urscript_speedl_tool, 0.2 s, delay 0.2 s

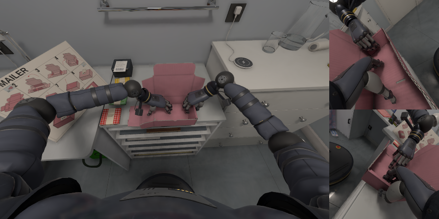R 149 545 375, -2 100 0, -99 -2 -10, 19, tips 17 33 123, 22 67 125, 4 67 124, -12 65 122, -28 66 109. L -29 559 370, -1 100 5, -99 0 -15, 96, tips 16 12 123, 21 -104 125, 4 -107 125, -12 -107 121, -28 -103 103. Base. Camera 1355, 0 82 58, 100 0 0

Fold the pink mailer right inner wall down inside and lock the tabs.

speedl(in_tool([0.000, 0.000, 0.000, 0.00, 0.00, 0.00]), a=5) # right
rq_move(245) # right
set_thumb([0.000, 0.010, -0.005]) # right
set_index([0.000, 0.000, 0.000]) # right
set_middle([0.004, -0.012, -0.003]) # right
set_ring([0.000, 0.000, 0.000]) # right
set_little([0.000, 0.000, 0.000]) # right
speedl(in_tool([0.000, 0.000, 0.000, 0.00, 0.00, 0.00]), a=5) # left
rq_move(23) # left
set_thumb([0.000, 0.000, 0.000]) # left
set_index([0.000, 0.000, 0.000]) # left
set_middle([0.000, 0.000, 0.000]) # left
set_ring([0.000, 0.000, 0.000]) # left
set_little([0.000, 0.000, 0.000]) # left
set_base([0.000, 0.000, 0.00])
